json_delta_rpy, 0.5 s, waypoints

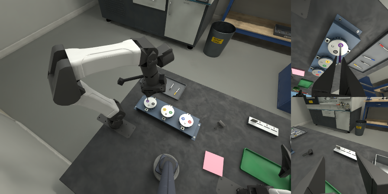R 283 -368 128, 80 53 -27, 58 -80 14, 75. L 220 210 116, 9 -24 -97, 94 35 0, 14. Camera -99 36 633, 48 28 -83, 51 -86 0

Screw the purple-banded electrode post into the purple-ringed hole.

{"right": {"position": {"x": -0.1, "y": -0.3, "z": -0.1}, "rotation": {"roll": 0.0, "pitch": 0.0, "yaw": -0.1}}, "left": {"position": {"x": 0.3, "y": 0.5, "z": -0.4}, "rotation": {"roll": 0.2, "pitch": -0.2, "yaw": 61.6}, "grip": 0.18}}
